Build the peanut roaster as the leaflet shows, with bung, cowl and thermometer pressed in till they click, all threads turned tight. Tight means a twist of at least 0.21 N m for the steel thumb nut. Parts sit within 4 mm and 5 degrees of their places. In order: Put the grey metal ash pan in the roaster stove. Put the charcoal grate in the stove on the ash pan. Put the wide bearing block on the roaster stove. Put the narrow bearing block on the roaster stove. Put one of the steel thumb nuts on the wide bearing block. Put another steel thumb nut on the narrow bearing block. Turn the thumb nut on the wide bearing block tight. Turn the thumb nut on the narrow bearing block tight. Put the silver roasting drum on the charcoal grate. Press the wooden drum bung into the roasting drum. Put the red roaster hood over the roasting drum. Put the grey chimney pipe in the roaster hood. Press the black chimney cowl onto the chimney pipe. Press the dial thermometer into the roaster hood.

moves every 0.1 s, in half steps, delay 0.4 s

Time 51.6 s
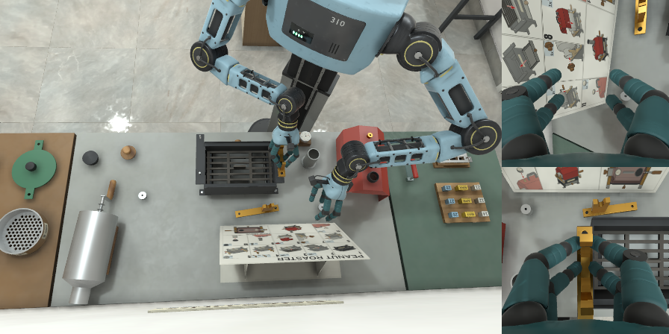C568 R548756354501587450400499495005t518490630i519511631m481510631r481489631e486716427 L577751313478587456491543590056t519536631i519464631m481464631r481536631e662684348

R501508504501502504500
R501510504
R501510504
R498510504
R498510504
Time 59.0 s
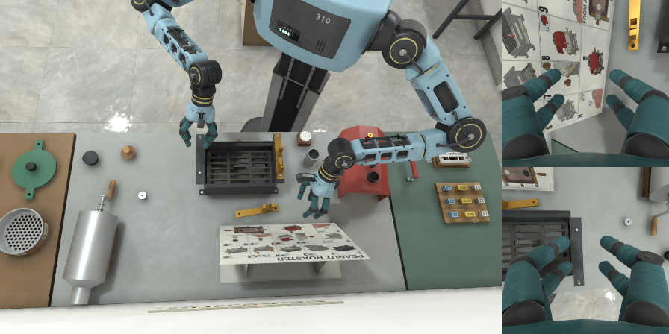C568 R474736362487587452401484499035t519474631i519525631m481526631r481474631e438691452 L562751316477587456491543590056t519536631i519464631m481464631r481536631e647684351

B520436500
B520437500
B519439500
B517443500
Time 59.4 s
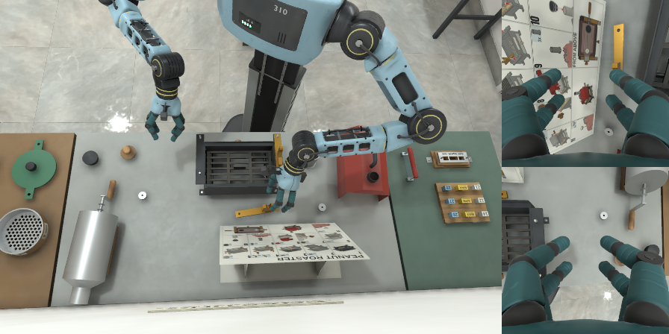C568 R448736367487587452401485499035t519474631i519525631m481526631r481474631e412692457 L536751320478587456491543590056t519536631i519464631m481464631r481536631e621684356

B516449499
B514456499
B511463500
B508472500
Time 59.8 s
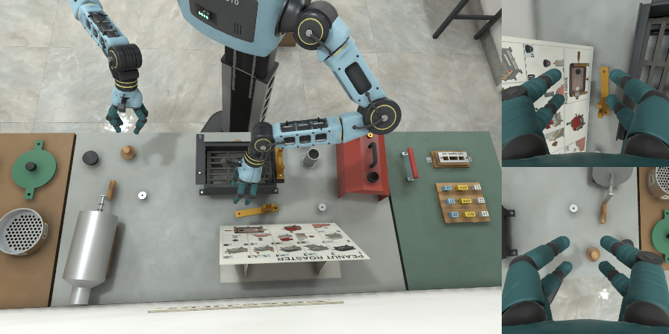C568 R417736372487587452401485499035t519474631i519525631m481526631r481474631e385692462 L505751326478587456491543590056t519536631i519464631m481464631r481536631e594684361

B506482500
hold
hold
hold
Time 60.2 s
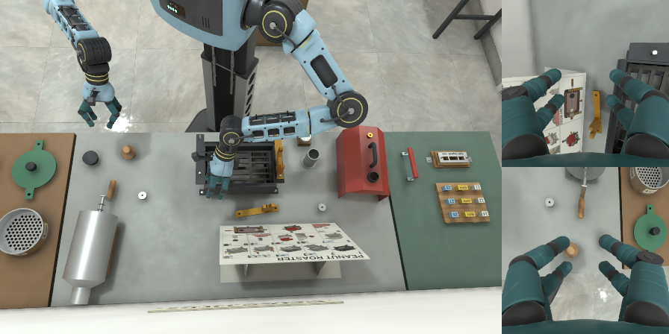C568 R403736375487587452401485499035t519474631i519525631m481526631r481474631e369692465 L491751329478587456491543590056t519536631i519464631m481464631r481536631e577684364

hold
R497500503
hold
hold
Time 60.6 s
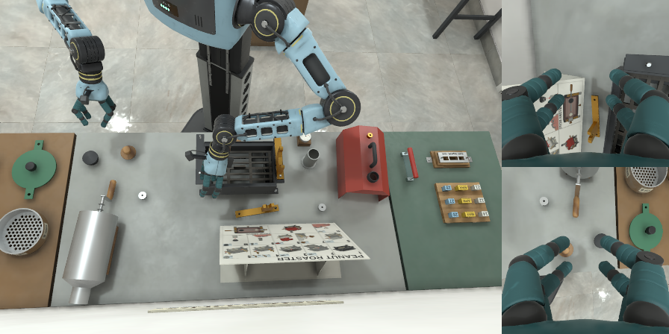C568 R402736375487586452401485499035t519474631i519525631m481526631r481474631e367692465 L490751329478587456491543590056t519536631i519464631m481464631r481536631e575683364

hold
hold
L514504499504500499500
L529508491509498498500
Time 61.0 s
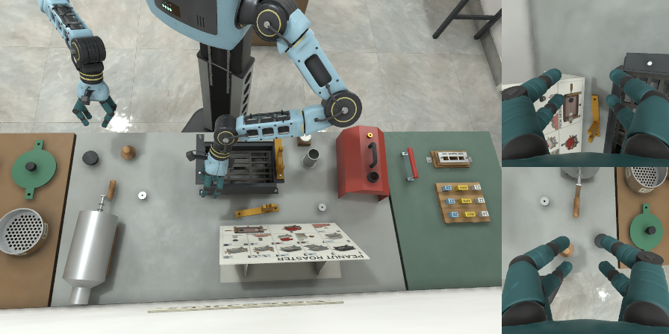C568 R401736375487587452401485499035t519474631i519525631m481526631r481474631e367692465 L489751329478587456491543590056t519536631i519464631m481464631r481536631e575684364

L557516481516494494500
L585524471522492492500
L611530465530490489500
L630536460534488485500
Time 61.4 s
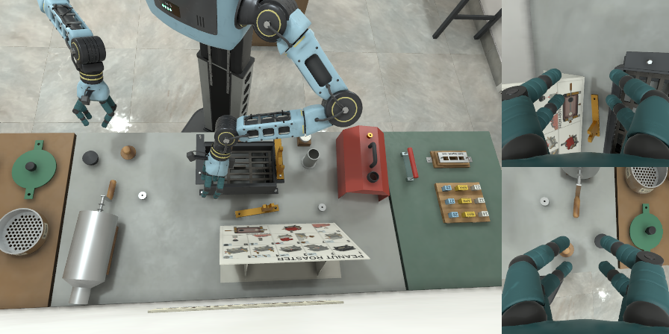C568 R402736375487587452401485499035t519474631i519525631m481526631r481474631e367692465 L491752328478588458491541591056t519536631i519464631m481464631r481536631e576682364

L640542462540488483500
L638550466546488483500
L626556474554490487500
L611560481556492490500
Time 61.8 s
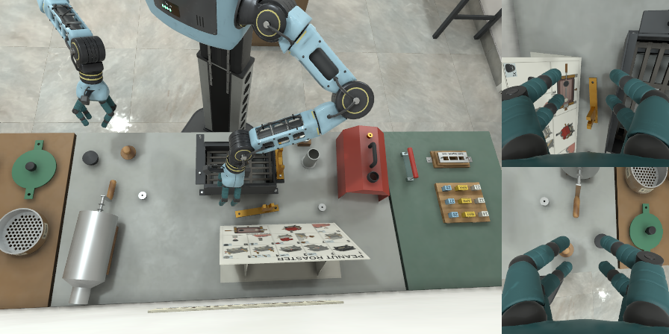C568 R402736375487586452401485499035t519474631i519525631m481526631r481474631e367692465 L509757323486595472488527596056t519536631i519464631m481464631r481536631e582674366

L585558490553496495500
L561550496543498498500
L535538502526500500500
L517524504513500500500
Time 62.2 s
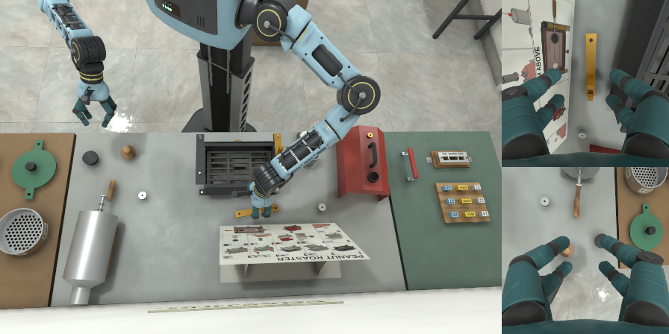C568 R402736375487586452401485499035t519474631i519525631m481526631r481474631e367692465 L533767318495600502483498599056t519536631i519464631m481464631r481536631e581674365

L507512505
hold
hold
hold
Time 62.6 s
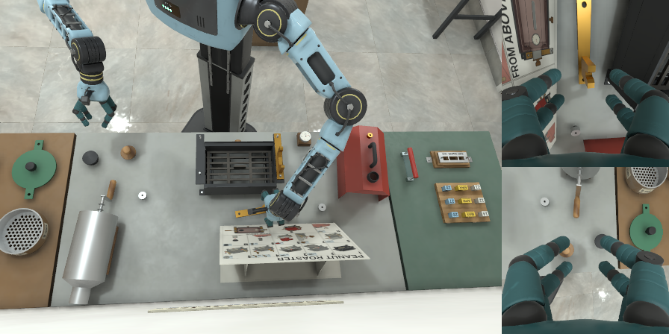C568 R402736375487587452401485499035t519474631i519525631m481526631r481474631e367692465 L541775318495597522482477596056t519536631i519464631m481464631r481536631e576681363

hold
hold
L498496501
hold
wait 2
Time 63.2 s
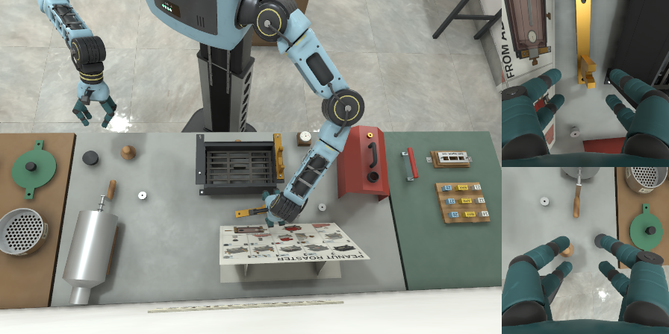C568 R402736375487587452401485499035t519474631i519525631m481526631r481474631e367692465 L541776318495597522482477596056t519536631i519464631m481464631r481536631e575681363

L498512507t500495500i500505500m500505500r500495500
L498528510
L497548515t500495500i500505500m500505500r500495500
L497558518t500495500i500505500m500505500r500495500
L497560518t500495500i500505500m500505500r500495500
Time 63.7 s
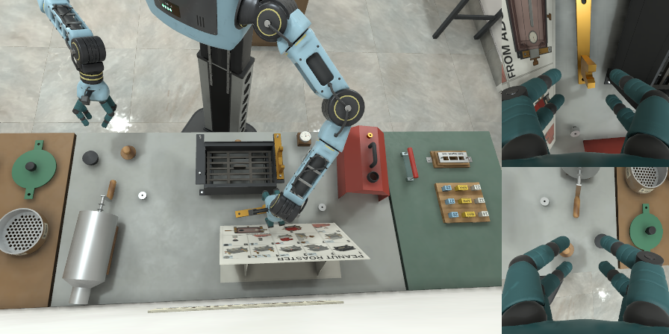C568 R402736375487587452401485499035t519474631i519525631m481526631r481474631e367692465 L541775318495597522482477596056t519536631i519464631m481464631r481536631e575682363

L496556517499502498500t500495500i500505500m500505500r500495500
L496544514t500495500i500505500m500505500r500495500
L499530511t500495500i500505500m500505500r500495500
L501516507t500495500i500505500m500505500r500495500
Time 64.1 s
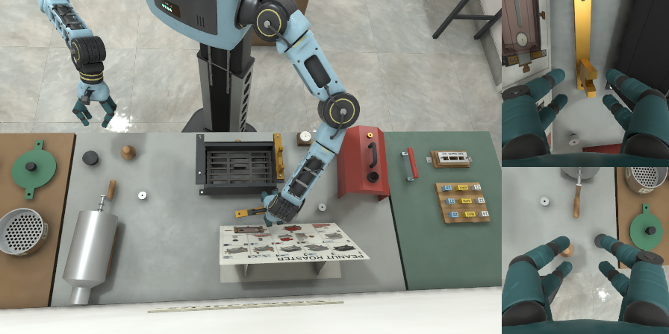C568 R402736375487587452401485499035t519474631i519525631m481526631r481474631e367692465 L541784320495597522482477596044t519530631i519470631m481470631r481530631e572687363

Lt500495500i500505500m500505500r500495500
Lt500495500i500505500m500505500r500495500
Lt500495500i500505500m500505500r500495500
Lt500495500i500505500m500505500r500495500
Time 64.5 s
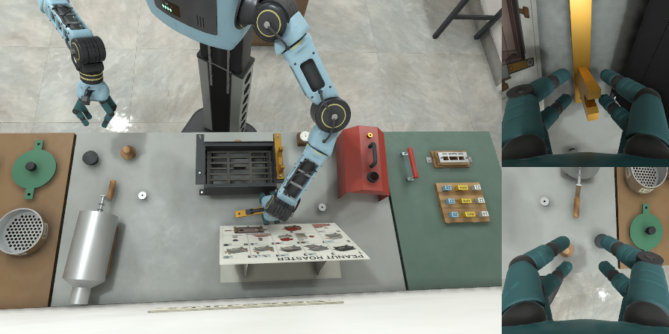C568 R402736375487587452401485499035t519474631i519525631m481526631r481474631e367692465 L540792322496597522483477596032t519523631i519475631m481475631r481525631e569690363

Lt500495500i500505500m500505500r500495500
Lt500495500i500505500m500505500r500495500
Lt500495500i500505500m500505500r500495500
Lt500495500i500505500m500505500r500495500
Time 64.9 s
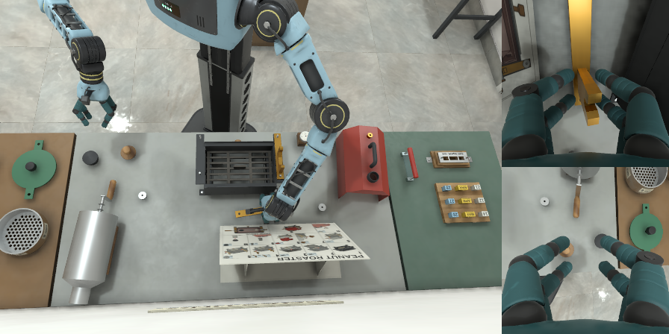C568 R402736375487587452401485499035t519474631i519525631m481526631r481474631e367692465 L540792322496597522483478596021t519517631i519481631m481481631r481519631e569691363

Lt500501500i500505500m500505500r500495500
Lt500499499i500501499m500502499r500499499
L498496501t500488494i500516492m500517492r500484492
L500488503t500478489i500530482m500530482r500470482
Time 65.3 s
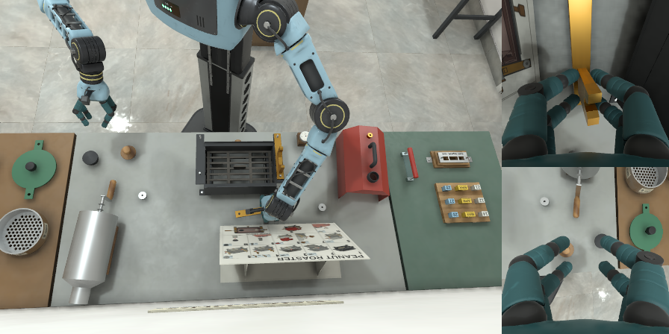C568 R402736375487587452401485499035t519474631i519525631m481526631r481474631e367692465 L540792322496597522483478596011t519512631i519486631m481486631r481513631e569691363

L500478503t500473483i500538473m500538472r500462472
L500468503t500475485i500538473r500463474
L498462501m500538473r500465475
L498462501
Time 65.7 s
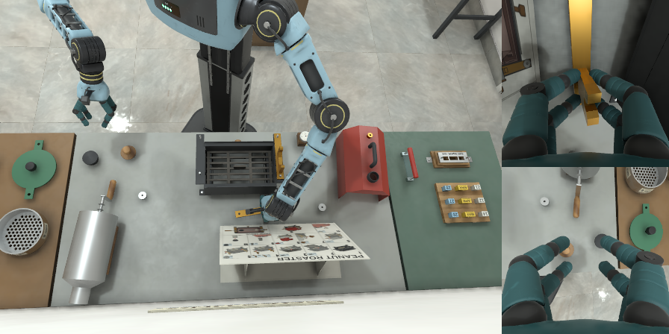C568 R402736375487587452401485499035t519474631i519525631m481526631r481474631e367692465 L540792322496597522483478596007t519510630i519487631m481488631r481511630e570690363

L500470503t500477486i500539472
L500482503
hold
hold
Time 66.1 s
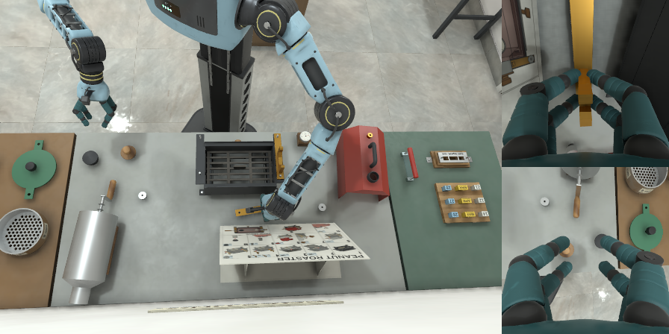C568 R402736375487587452401485499035t519474631i519525631m481526631r481474631e367692465 L540786322496598522483478596005t519509629i519487631m481488631r481510630e573687364

hold
L496484498500506500500
L489470493498514501500e500486490
L477444485497530500500
L463422481496544501500
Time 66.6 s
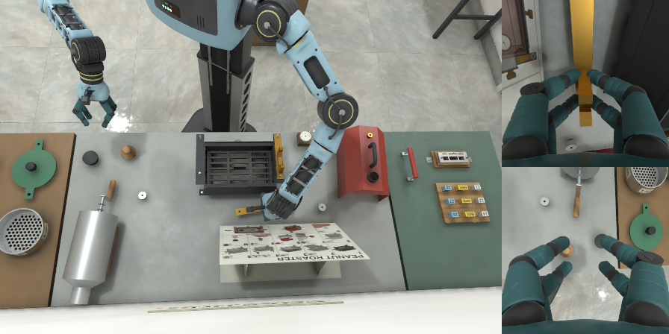C568 R402736375487587452401485499035t519474631i519525631m481526631r481474631e367692465 L540785322496597522483478596005t519509629i519487631m481488631r481510630e573686364

L445402481494560502500
L430392490494572502500
L411396511493578504500
L399408534493580504500
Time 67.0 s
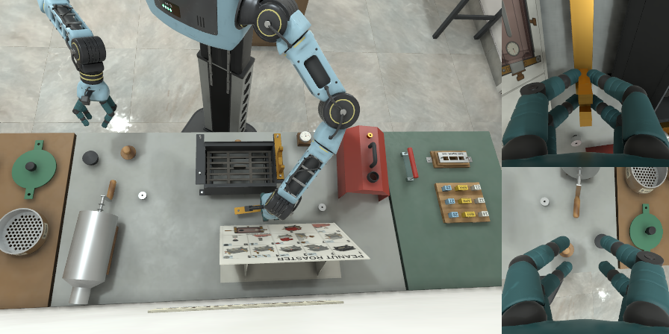C568 R402736375487587452401485499035t519474631i519525631m481526631r481474631e367691465 L538779320499598521494479598005t519509629i519487631m481488631r481510630e574682362

L392424561493580504500t500477488m500538472
L389438579494580505500
L389450592495578507500
L391460598498578507500e459522479
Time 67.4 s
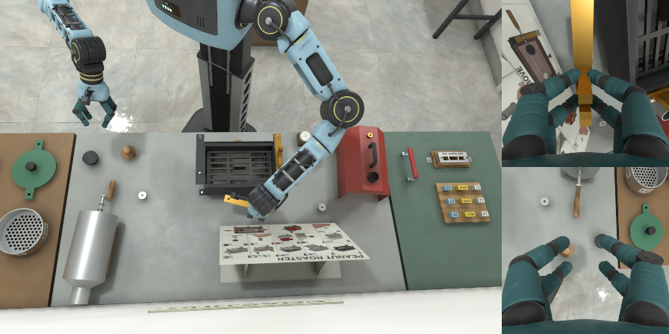C568 R402736375487587452401485499035t519474631i519525631m481526631r481474631e367691465 L523759319507599515542484589005t519509629i519487631m481488631r481509630e573679359

L392474599498578507500e447530476
L394490595498576507500e437536477
L404510587499570508500
L415524576501562507500
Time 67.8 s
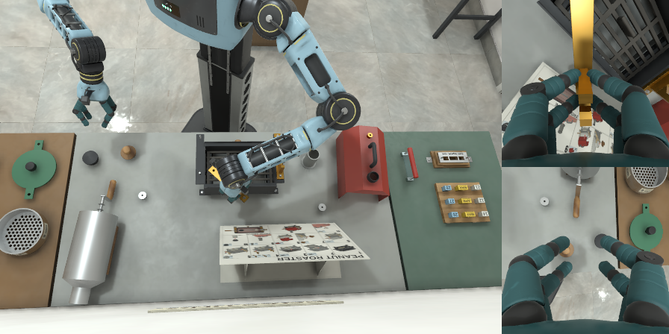C568 R402736375487587452401485499035t519474631i519525631m481526631r481474631e367692465 L506751331509599507576488564005t519509630i519487631m481488631r481510630e569681357

L437534559499548506500
L456534541501534504500
L476528525501520504500
L489518512
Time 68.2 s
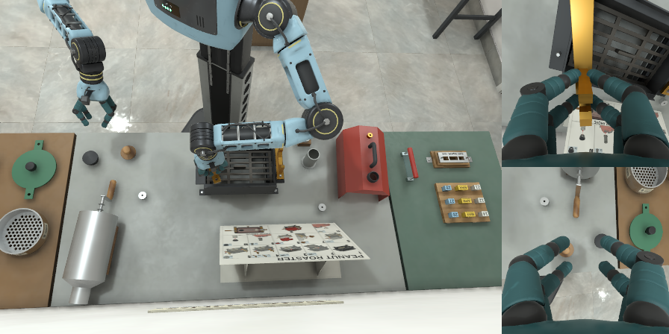C568 R402736375487587452401485499035t519474631i519525631m481526631r481474631e367692465 L488750347507600502597492524005t519509630i519487631m481488631r481509630e558688354

L498508507501504502500
hold
L501498502
Li500539471m500539471r500466477
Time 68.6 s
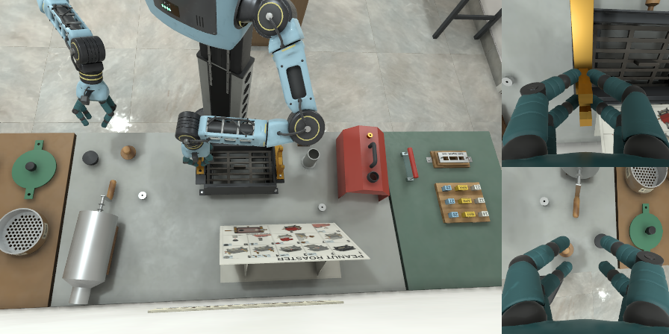C568 R402736375487587452401485499035t519474631i519525631m481526631r481474631e367691465 L480756354505600501600494504005t519509630i519487631m481488631r481509630e553692354

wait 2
L501500502
L503504503501500502500
L503506503
L501508502
L501510502
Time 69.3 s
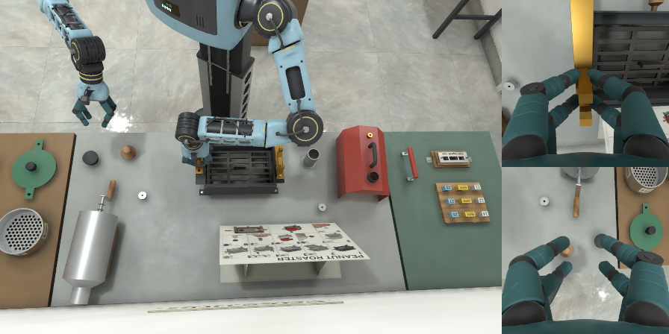C568 R402736375487587452401485499035t519474631i519525631m481526631r481474631e367691465 L480757354505600501600495503005t519509630i519487631m481488631r481510630e553692354

L501512502
L503510503
L503510503
L501510502
